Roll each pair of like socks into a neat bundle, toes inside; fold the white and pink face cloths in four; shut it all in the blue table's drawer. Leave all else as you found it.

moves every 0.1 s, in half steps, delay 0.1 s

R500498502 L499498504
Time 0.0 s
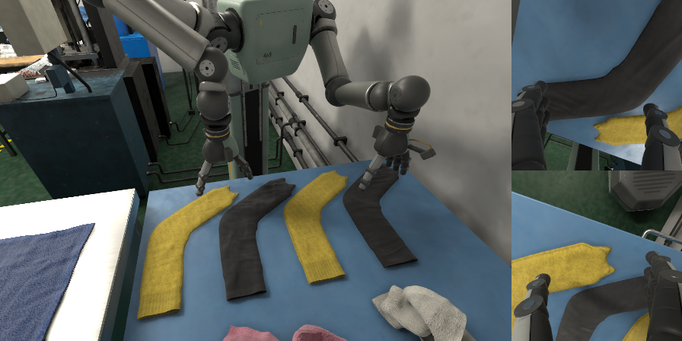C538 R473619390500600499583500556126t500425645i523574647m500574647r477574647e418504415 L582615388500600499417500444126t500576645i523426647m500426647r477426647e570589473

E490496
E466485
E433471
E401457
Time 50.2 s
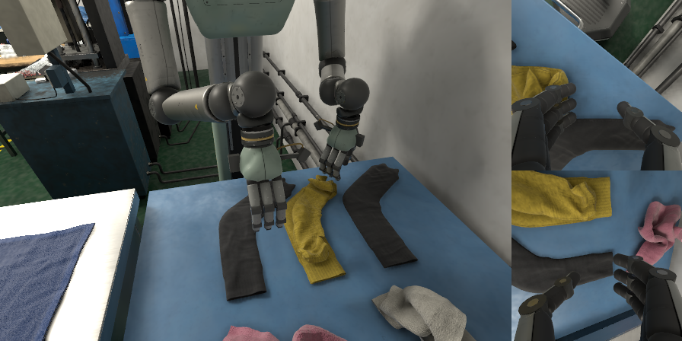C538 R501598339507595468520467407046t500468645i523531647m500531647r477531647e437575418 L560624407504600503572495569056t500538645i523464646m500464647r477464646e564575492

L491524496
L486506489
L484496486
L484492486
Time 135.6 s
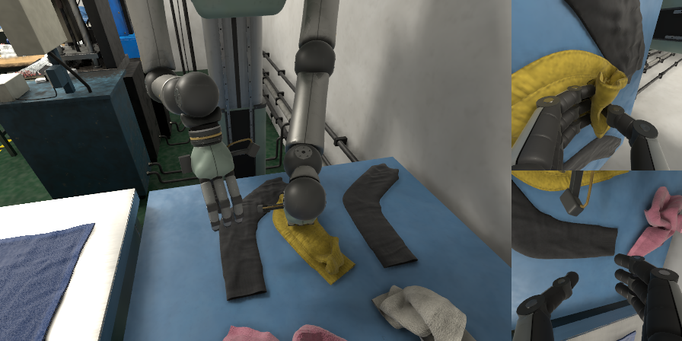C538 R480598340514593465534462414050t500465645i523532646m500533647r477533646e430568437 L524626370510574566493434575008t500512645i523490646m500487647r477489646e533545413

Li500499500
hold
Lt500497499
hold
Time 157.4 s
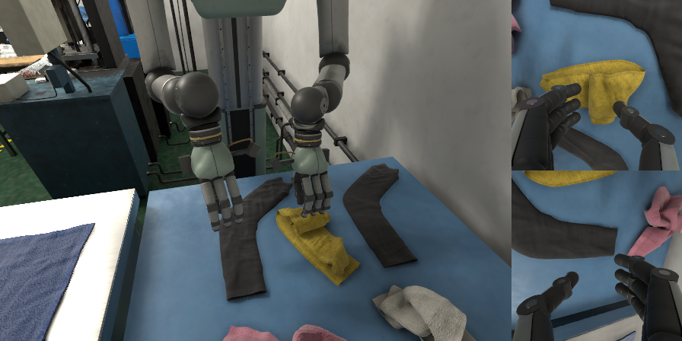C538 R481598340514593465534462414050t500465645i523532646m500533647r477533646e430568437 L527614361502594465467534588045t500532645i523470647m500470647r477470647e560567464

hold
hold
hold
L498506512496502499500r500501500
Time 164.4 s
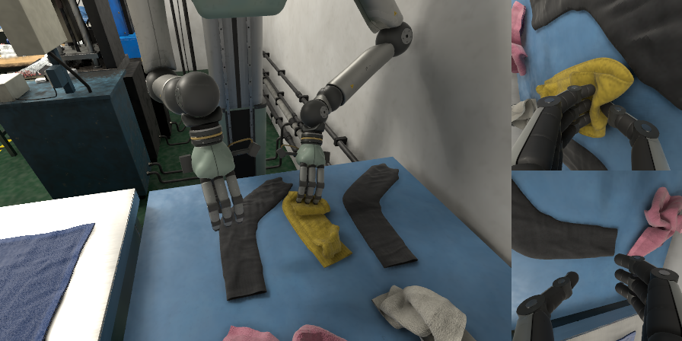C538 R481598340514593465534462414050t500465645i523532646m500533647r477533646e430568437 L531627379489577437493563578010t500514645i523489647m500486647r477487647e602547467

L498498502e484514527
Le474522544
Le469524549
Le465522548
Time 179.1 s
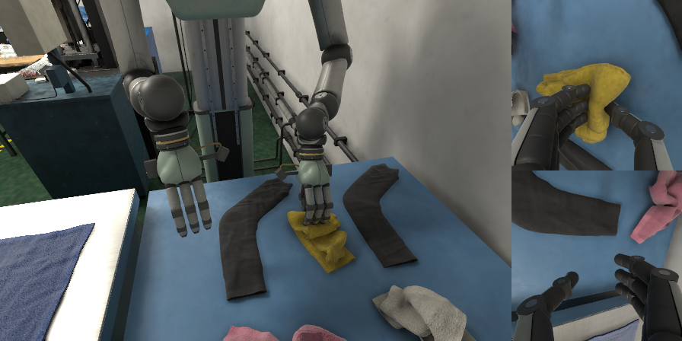C538 R466598337514593465534462414050t500465645i523532646m500533647r477533646e415568434 L531627362501586449475550583019t500519645i523483647m500483648r477483647e564561474

L498504498488500499500t500489497i500506498m500506498r500506498
L500504498486500499500t500481492i500511496m500511495r500511496e518492502
L500504498484500499500t500477489i500513495m500514495r500513495
L500504498484500501500t500480490i500510496m500513495
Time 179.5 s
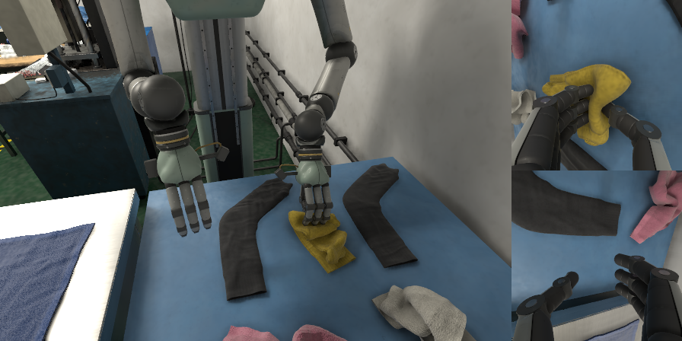C538 R466598337514593465534462414050t500465645i523532646m500533647r477533646e415568434 L532627361502580440476558578011t500513643i523488645m500484647r477486646e568559476

L500504500490500500500t500484493i500508497m500512496r500510497
L500502502t500486494i500507498m500511496r500509497
Lt500487494r500508497
Li500506498
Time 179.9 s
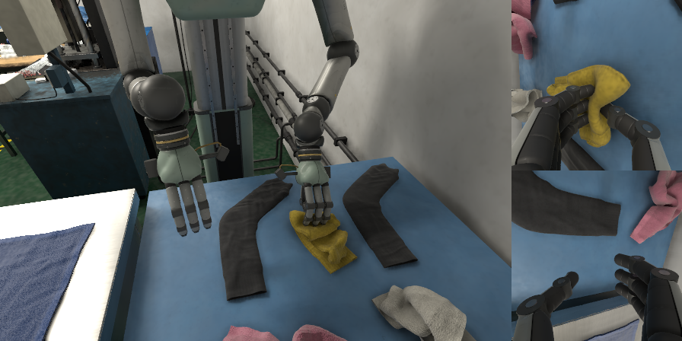C538 R466598337514593465534462414050t500465645i523532646m500533647r477533646e415568434 L532627361502577437476562575011t500512643i523488646m500484647r477486646e568559476

Lt500488495m500510497r500507498
Lt500489495
hold
Lt500489496i500505498m500510497
Lt500490496r500507498
Lm500509497
Lt500490496
L499500506t500491496i500504498r500506498
L499496514
L501494523500504500500
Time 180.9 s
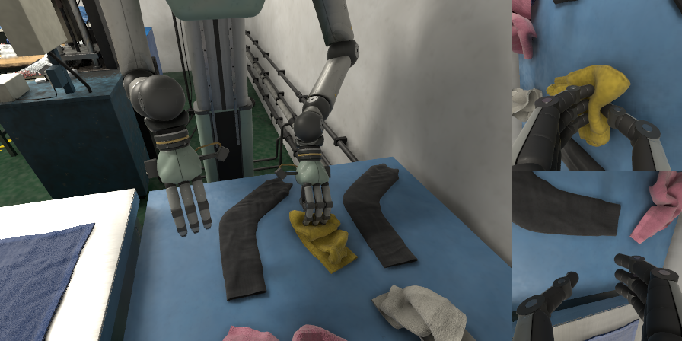C538 R466598337514593465534462414050t500465645i523532646m500533647r477533646e415568434 L532627362502577437476562575012t500513644i523488646m500484647r477485646e569559478

L500496527500506500500
L500498529500508502500
L500498527500508502500
L500500527500508500500
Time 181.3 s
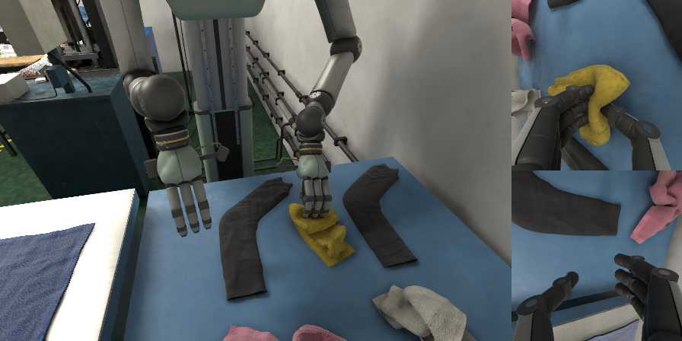C538 R466598337514593465534462414050t500465645i523532646m500533647r477533646e415568434 L532626367498577437479562576011t500513644i523488646m500484647r477485646e572556482

L500500527500510500500
L500498527500510500500
L500500527500508500500
L499500522500506500500
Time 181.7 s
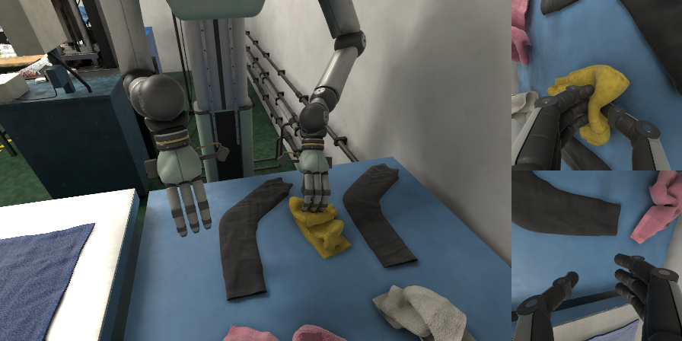C538 R466598337514593465534462414050t500465645i523532646m500533647r477533646e415568434 L532627373494577437485562577011t500513644i523488646m500484647r477485646e576553486

hold
hold
hold
hold
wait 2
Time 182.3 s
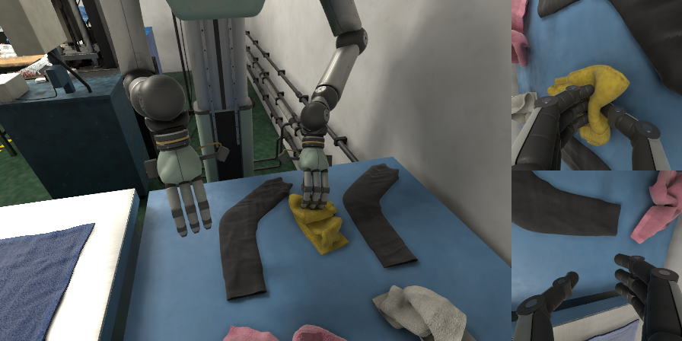C538 R466598337514593465534462414050t500465645i523532646m500533647r477533646e415568434 L533627374493577437486562577011t500513644i523488646m500484647r477485646e577552486

Le484508509
Le461518522
Le444522531
Le438522530
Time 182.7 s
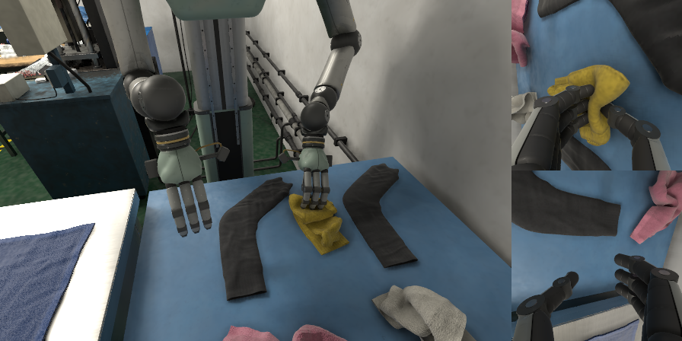C538 R466598337514593465534462414050t500465645i523532646m500533647r477533646e415568434 L533627374493577437486562577011t500513644i523488646m500484647r477485646e570555491

Le433522529
Le430522524
Le426520521
Le425518517
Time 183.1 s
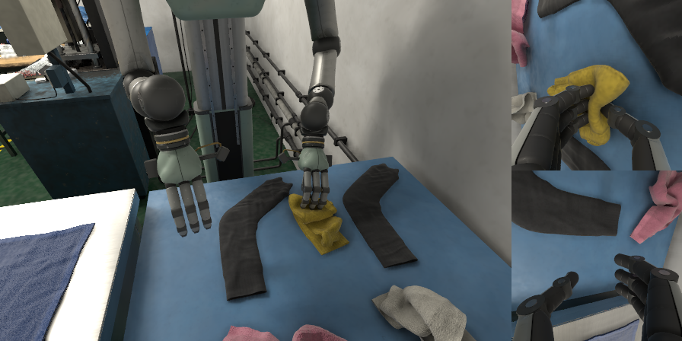C538 R466598337514593465534462414050t500465645i523532646m500533647r477533646e415568434 L533627374493577437486562577011t500513644i523488646m500484647r477485646e555559497

Le422514512
L498498502502500500500e423512506
L498494498511500498500e448514487
L499490494521498498500
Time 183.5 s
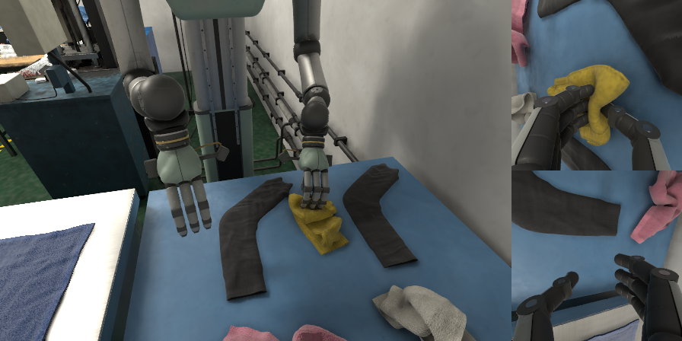C538 R466598337514593465534462414050t500465645i523532646m500533647r477533646e415568434 L532626374493579440486559579011t500513644i523488646m500484647r477485646e540562498

L500488492527496500500
L502488492529494500500
L502488492529494498500
L500488492527494498500
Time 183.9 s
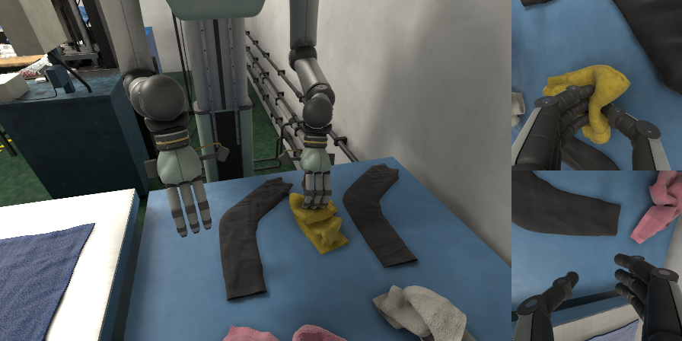C538 R466598337514593465534462414050t500465645i523532646m500533647r477533646e415568434 L533624372495590457483542589011t500513644i523488645m500484647r477486646e537566487

L500488492527494500500
L500490492529494500500
L500492492529494498500i500504499
L500494490527494498500
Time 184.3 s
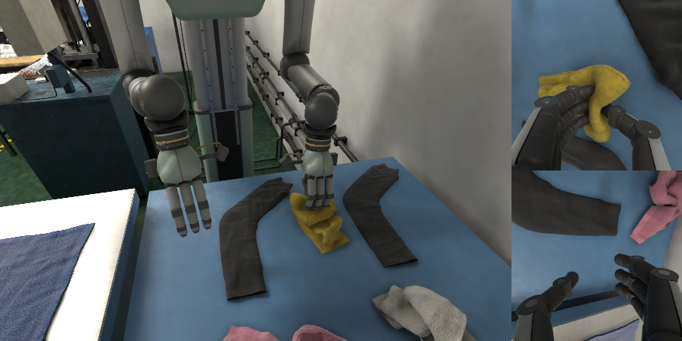C538 R466598337514593465534462414050t500465645i523532646m500533647r477533646e415568434 L533623371498597476479523595011t500513644i523488645m500485647r477487646e529568474

L502494490527494498500
L502494492529494498500
L500494492527494498500
L500494492527494498500
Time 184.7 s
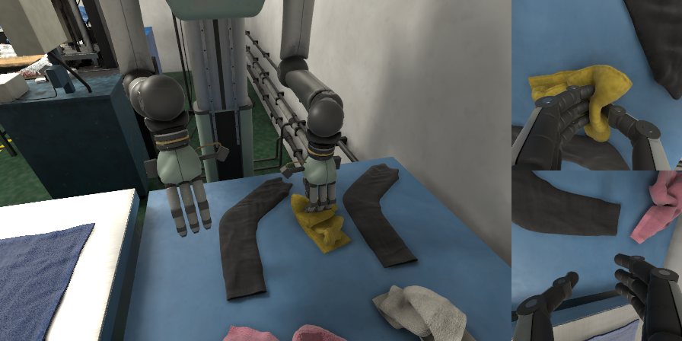C538 R466598337514593465534462414050t500465645i523532646m500533647r477533646e415568434 L533622369500600496475503597011t500513644i523489645m500485647r477487646e526568460

L500496492527494498500m500507498
L500498492527492498500t500491497
L502498492527492498500
L502498492527494498500
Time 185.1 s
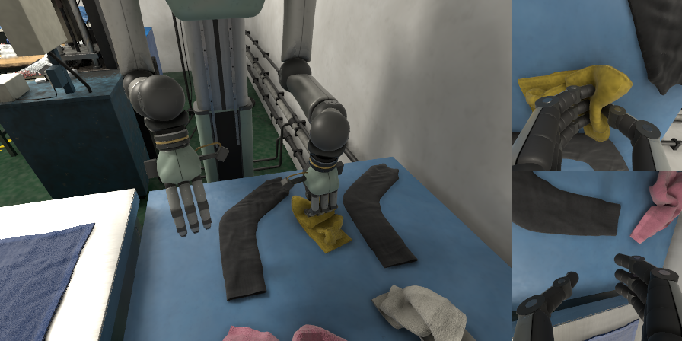C538 R466598337514593465534462414050t500465645i523532646m500533647r477533646e415568434 L533622367501599517470484594011t500514644i523489645m500485646r477487646e527566447

L502500490527494498500r500504499
L500502492527494498500t500492496
L500502492527494498500t500492497i500502499r500503499
L500502492527496498500t500493497m500506498
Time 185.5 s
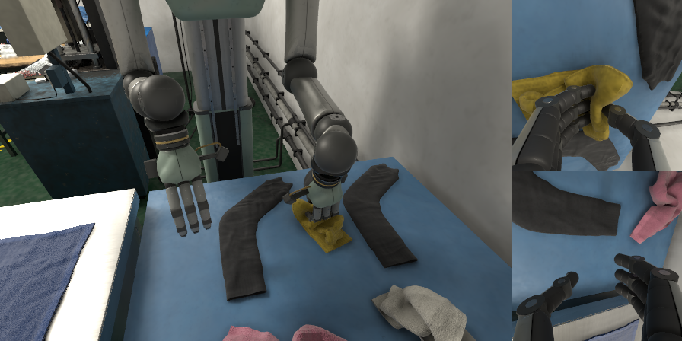C538 R466598337514593465534462414050t500465645i523532646m500533647r477533646e415568434 L534622366501593537465466587011t500514644i523489645m500486646r477487646e528562434

L500502490528496496500i500501500m500505499
L500506492526494495500t500494498e522466435
L502508492526494495500r500502500
L505508495525494497500
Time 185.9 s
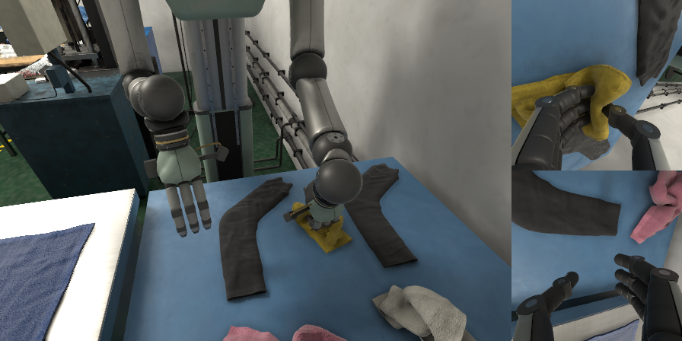C538 R466598337514593465534462414050t500465645i523532646m500533647r477533646e415568434 L534624364503583556461450577011t500515645i523489646m500486647r477487646e532554420

L501502496516496499500t500494498
Lt500495498m500504499
Li500501500r500502499
Lt500496498m500503499r500501499
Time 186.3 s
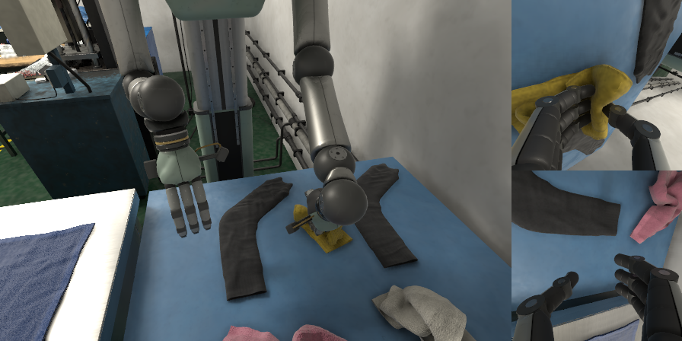C538 R466598337514593465534462414050t500465645i523532646m500533647r477533646e415568434 L534624363502579562459444572012t500515645i523489646m500486647r477487646e532550414

Li500500501
Lt500497499r500501500
Lt500496499
Lt500495498i500501499
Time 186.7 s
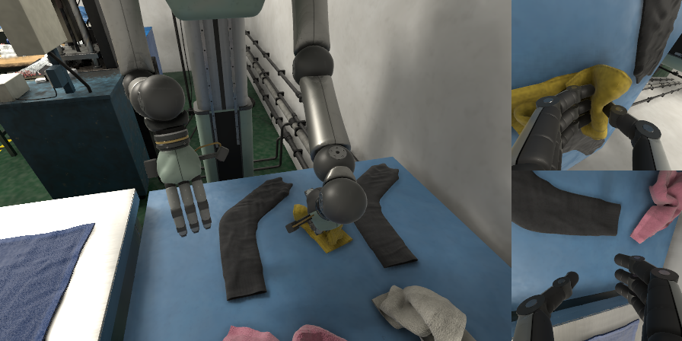C538 R466598337514593465534462414050t500465645i523532646m500533647r477533646e415568434 L534624363502579562459444572012t500516645i523488647m500486647r477487646e532550414

hold
Lt500496498
Lt500496499
hold
Lt500494498m500504499r500502499
hold
Lt500495498m500503499
L500498502494500499500t500496498i500499500m500502499r500500499
L500498502482500500500t500504499i500493501m500495500r500494500
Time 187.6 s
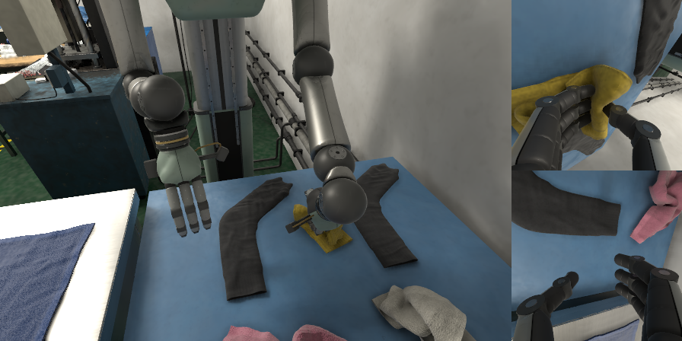C538 R466598337514593465534462414050t500465645i523532646m500533647r477533646e415568434 L534624363502579561459445573012t500516645i523489646m500486647r477487646e532551415

L502496502471500500500t500512500i500485501m500487500r500486501
L502496502469500502500t500515500i500483501m500485500r500485501
L502496500469500502500t500515500m500487500r500488500
L505498497469500502500t500509500i500490500m500491500
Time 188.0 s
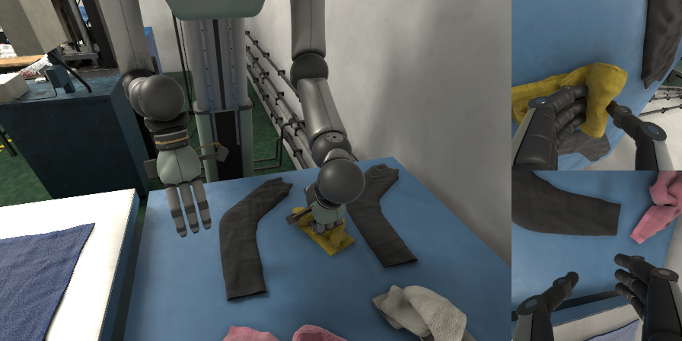C538 R466598337514593465534462414050t500465645i523532646m500533647r477533646e415568434 L534624362501590544460460582034t500526645i523475647m500475647r477474647e532559428

L505498495471500500500t500504500i500493500m500496500
L506498493475500501500i500496499m500499500
L506498491480500500500i500500499
L506498491484500501500i500502500
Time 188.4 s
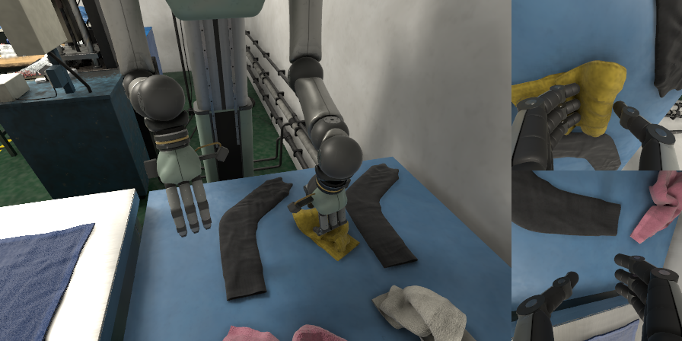C538 R466598337514593465534462414050t500465645i523532646m500533647r477533646e415568434 L535623360501597525460478589045t500532645i523468647m500470647r477470646e532563437

L504498491487500501500
L504500491490500500500
L504500491492500500500
L506500491492500500500
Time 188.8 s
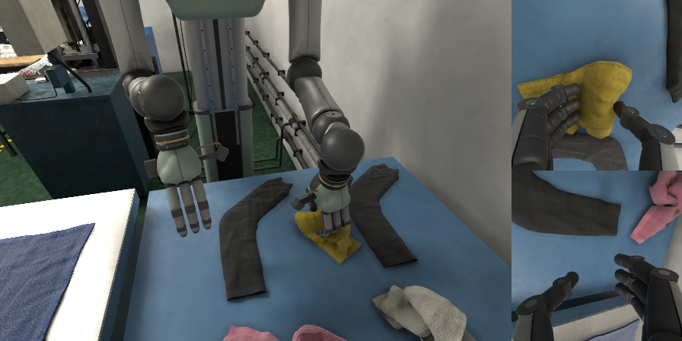C538 R466598337514593465534462414050t500465645i523532646m500533647r477533646e415568434 L536624358501599516460486590045t500532645i523470647m500470647r477470646e532564439

L504498491494500501500
L503498495496500499500
L500492498
L500476502498500500500
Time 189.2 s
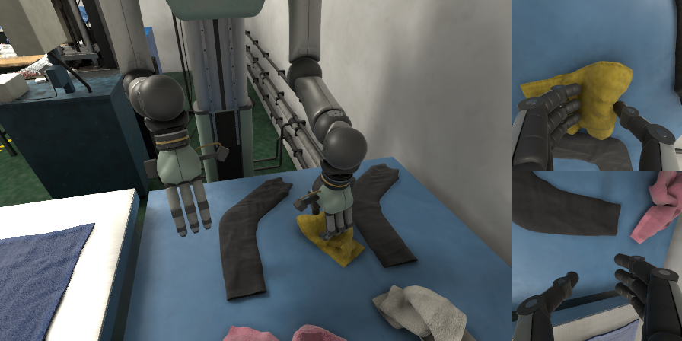C538 R466598337514593465534462414050t500465645i523532646m500533647r477533646e415568434 L537623356500599512460489591045t500532645i523470647m500470647r477470646e532564439

L499464506494500501500
L495464513483500503500
L492470521473500500500
L491478525469500500500
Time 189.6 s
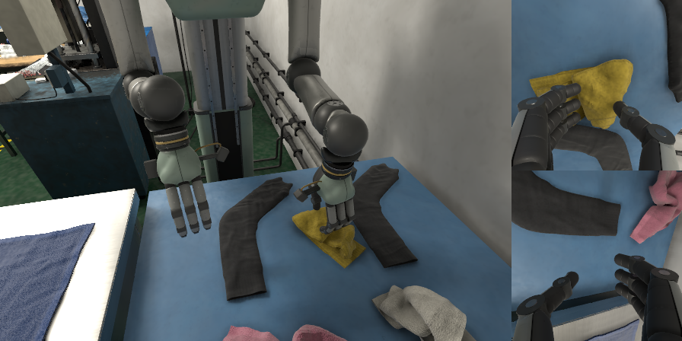C538 R466598337514593465534462414050t500465645i523532646m500533647r477533646e415568434 L537617357499600503460497591045t500532645i523470647m500470647r477470646e531566448

L490486527469500502500
L493492525469500502500
L491496525469500502500
L491496523469500502500
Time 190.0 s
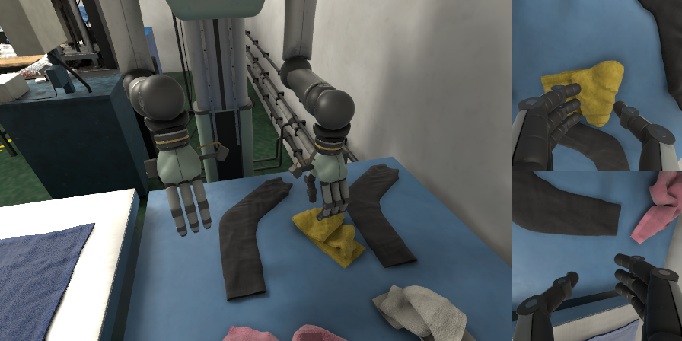C538 R466598337514593465534462414050t500465645i523532646m500533647r477533646e415568434 L535614361499598480460518590045t500532645i523470647m500470647r477470646e527568465

L492496521475500501500
L496498511488500499500
L499500504
hold
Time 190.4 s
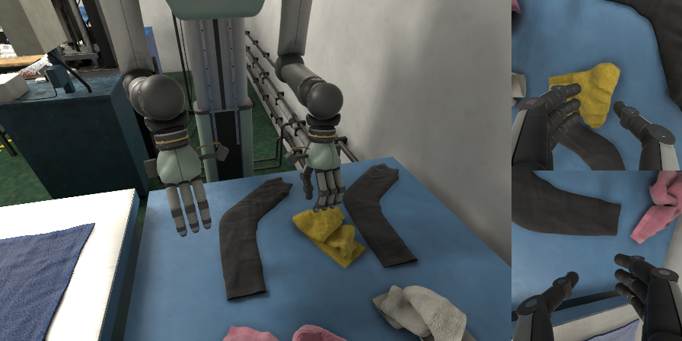C538 R465598337514593465534462414050t500465645i523532646m500533647r477533646e415568434 L534614364499594466460531586045t500532645i523470647m500470647r477470646e525568474

hold
hold
hold
L497498504
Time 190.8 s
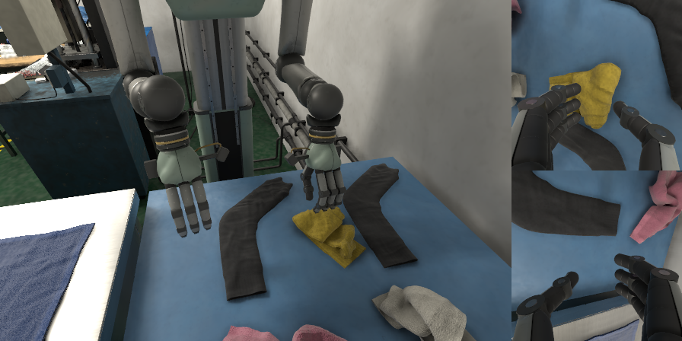C538 R466598337514593465534462414050t500465645i523532646m500533647r477533646e415568434 L534614364499594466459530586045t500532645i523470647m500470647r477470646e525568474

hold
hold
hold
L509498488504496501500t500497500i500503500m500503500r500503500
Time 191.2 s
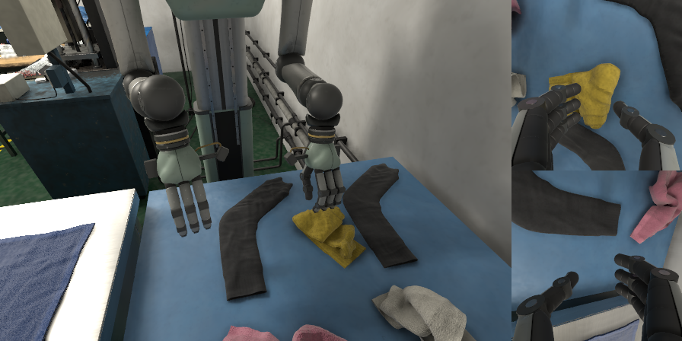C538 R466598337514593465534462414050t500465645i523532646m500533647r477533646e415568434 L534614364499594466459530586045t500532645i523470647m500470647r477470646e525568474

L516498473508490500500t500493500i500505500m500507500r500506500
L520500465511488498500t500495500i500505500m500505500
L521502468511488498500t500495500i500505500m500505500r500505500
L521500470510490500500t500495500i500505500m500505500r500505500
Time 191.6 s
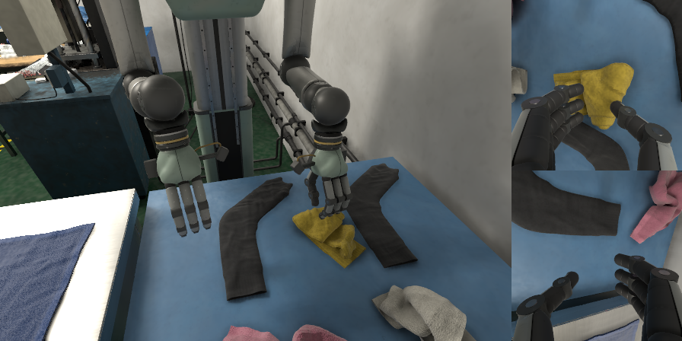C538 R466598337514593465534462414050t500465645i523532646m500533647r477533646e415568434 L538614358502596473453524585035t500527645i523475647m500475647r477475646e530568463

L519498469510490500500t500497500i500502500m500502500r500501500
L518502471510490500500t500493498i500503499m500503499r500503499
L521506470512490501500t500499500i500501500m500501500r500501500
L520508472512490502500t500496499i500502500m500502500r500502500
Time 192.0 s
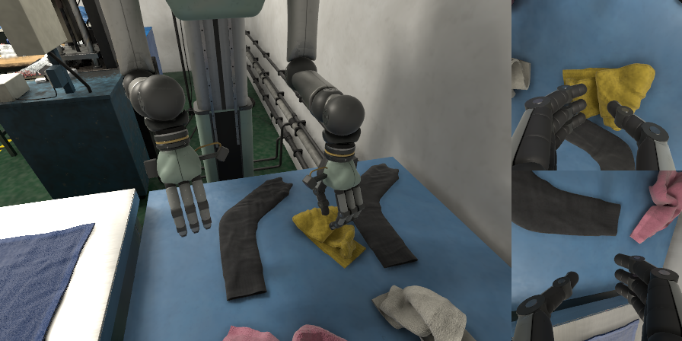C538 R466598337514593465534462414050t500465645i523532646m500533647r477533646e415568434 L542615351503598482447517583026t500522644i523478646m500479646r477478646e532567452

L522508472510490502500t500490497i500506499m500505499r500505499
L522510472510492502500t500500501i500501500m500501500r500500501
L522510472510492502500t500498500i500502500m500501500r500501500
L522510472512492502500t500504502i500499501m500499501r500499501
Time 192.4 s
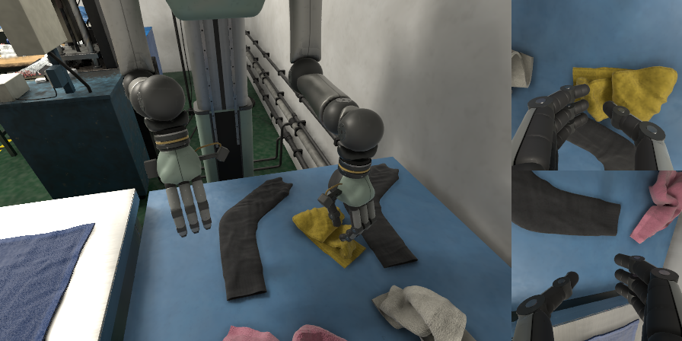C538 R466598337514593465534462414050t500465645i523532646m500533647r477533646e415568434 L547618344502599490441509580021t500519644i523481646m500481646r477480646e534564440

L521510476510492502500t500503501
L514504484506494501500i500499500
hold
hold
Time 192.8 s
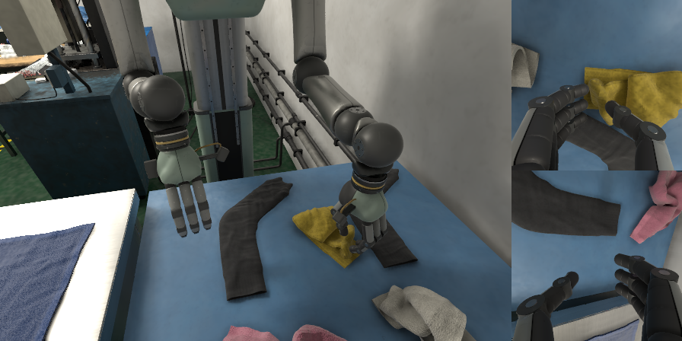C538 R466598337514593465534462414050t500465645i523532646m500533647r477533646e415568434 L550619341501600495437504578024t500521645i523480647m500480647r477480647e535561433

hold
L500506502500500500500
L498516500502500500500
L498518498504498501500
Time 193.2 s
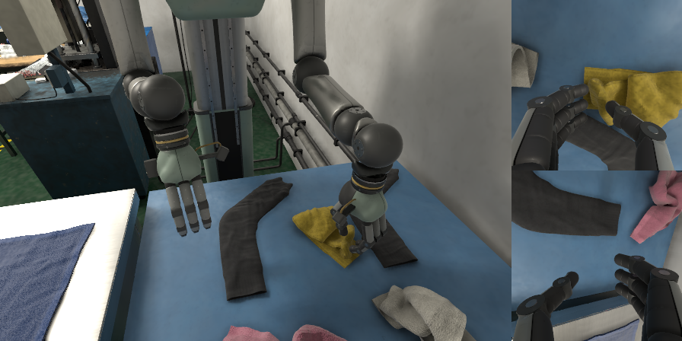C538 R466598337514593465534462414050t500465645i523532646m500533647r477533646e415568434 L550621341501600496437504578024t500521645i523480646m500480647r477480647e535561433

L498516498504498501500
L496516499
L496516499502500500500
L498516500504498501500
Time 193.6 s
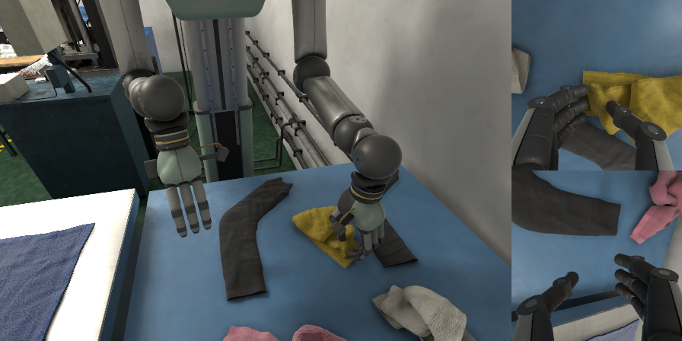C538 R466598337514593465534462414050t500465645i523532646m500533647r477533646e415568434 L549625340500600498437501577024t500521645i523480646m500480647r477480647e535560431

L498516500504498501500
L498516502504500501500
L500514502
L500508502
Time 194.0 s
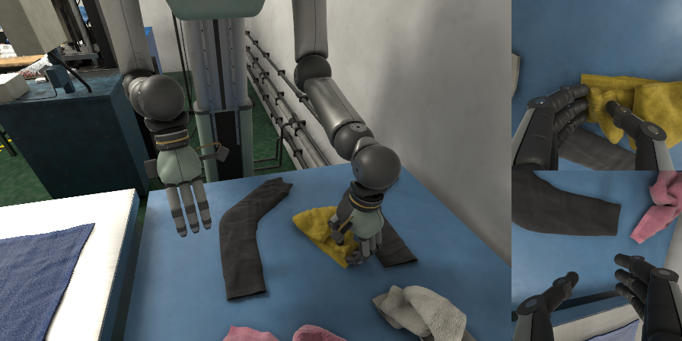C538 R466598337514593465534462414050t500465645i523532646m500533647r477533646e415568434 L549628340500600501436499577024t500521645i523480646m500480647r477480647e535559428

hold
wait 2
Lt500499500i500501500m500502500r500502500
L497504505t500495500i500504500m500505500r500505500
Lm500505500r500505500
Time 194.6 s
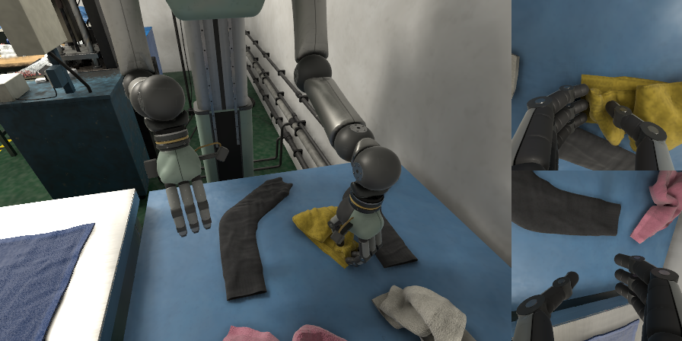C538 R466598337514593465534462414050t500465645i523532646m500533647r477533646e415568434 L549628340500600501436499577023t500521645i523481646m500481647r477481647e535559428

L496504507i500504500m500505500r500505500
Lt500496500i500504500m500505500r500505500
L497504505t500496500i500504500m500505500r500505500
L497504505t500496500i500504500m500505500r500505500
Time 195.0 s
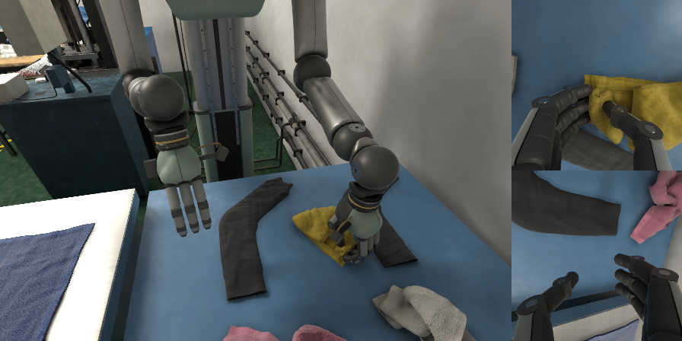C538 R465598337514593465534462414050t500465645i523532646m500533647r477533646e415568434 L549628340500600501436499577012t500516644i523485646m500487647r477487647e535559429

L496504507t500496500i500504500m500505500r500505500
Lt500496501i500504501m500505500r500505500
L499504506i500504501m500505500r500505500
Lt500496500i500505500m500506500r500505500
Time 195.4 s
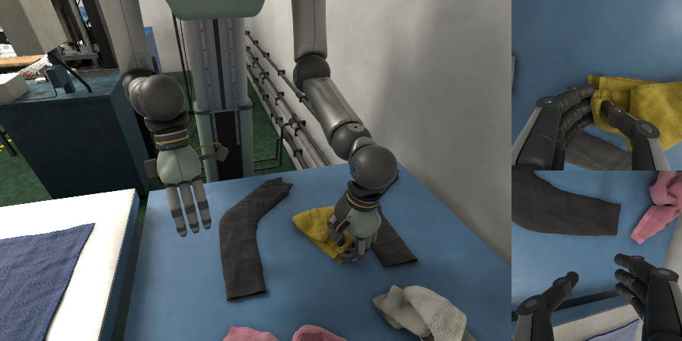C538 R466598337514593465534462414050t500465645i523532646m500533647r477533646e415568434 L548628341500600501436499577005t500513645i523489647m500491647r477492647e535559429

L499506506t500501500i500506500m500507500r500506500
L499506506502500500500i500506500m500503499r500506500
Lt500500499i500506499
Lt500497499i500502499m500504498r500502499
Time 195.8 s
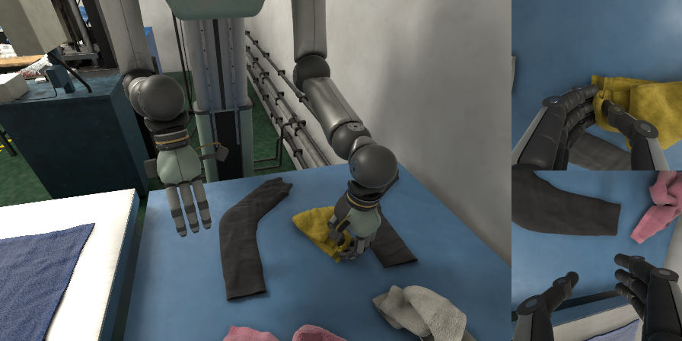C538 R466598337514593465534462414050t500465645i523532646m500533647r477533646e415568434 L548628341499600501436498577004t500515646i523495647m500493648r477497647e535559429

Lt500488496i500505497m500509497r500505497
Lt500480491i500508496m500514495r500509495
Lt500474487i500512494m500517493r500512494
L499500506498500500500
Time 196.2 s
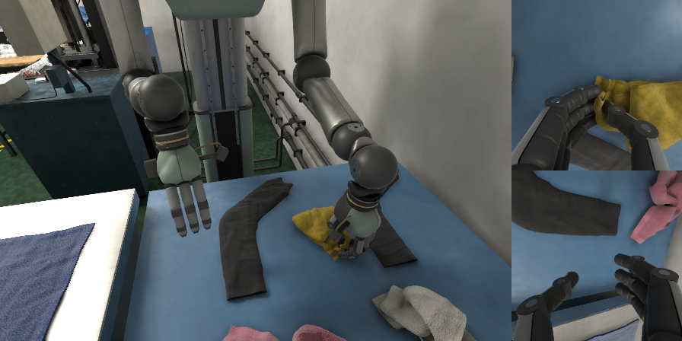C538 R466598337514593465534462414050t500465645i523532646m500533647r477533646e415568434 L548628341499600502436498577002t500512645i523498646m500493648r477501645e535559429

L496488509492500498500
L493478513488500498500
L491472512488500498500m500520491r500505497
L491472512488502498500
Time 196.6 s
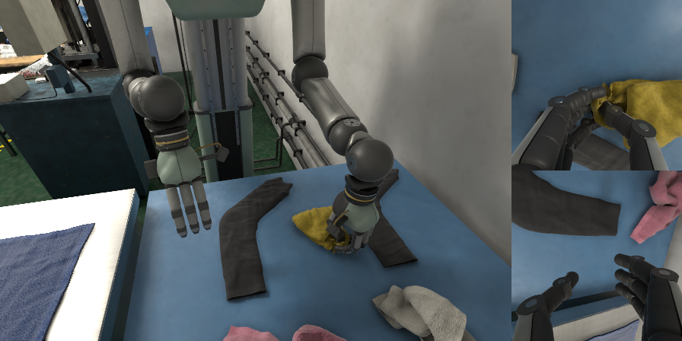C538 R466598337514593465534462414050t500465645i523532646m500533647r477533646e415568434 L547625342501600496436504577001t500509644i523503643m500491649r477507643e534562436

L491476512488504498500
L491482514488506498500
L491484514488506498500
L491484514488506498500
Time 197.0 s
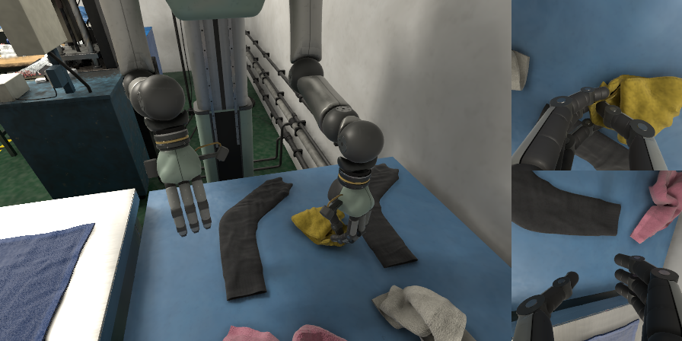C538 R466598337514593465534462414050t500465645i523532646m500533647r477533646e415568434 L545621345502599487439512578000t500506643i523507641m500489650r477509641e533565444

L491482512488506498500i500501500
L491486512492504498500
L494492507496502499500
Lm500523490
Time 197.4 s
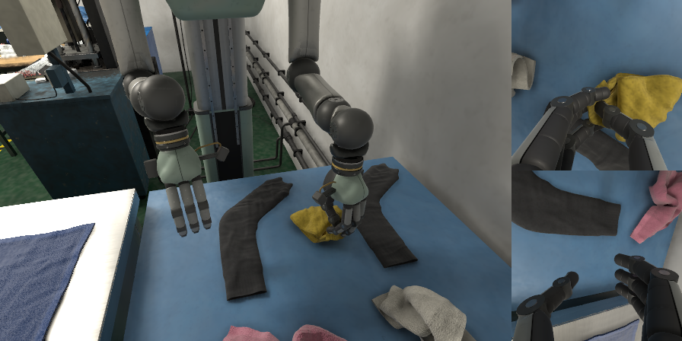C538 R466598337514593465534462414050t500465645i523532646m500533647r477533646e415568434 L543618347503598480442518579000t500505643i523508641m500489650r477510641e532566449

hold
hold
hold
hold
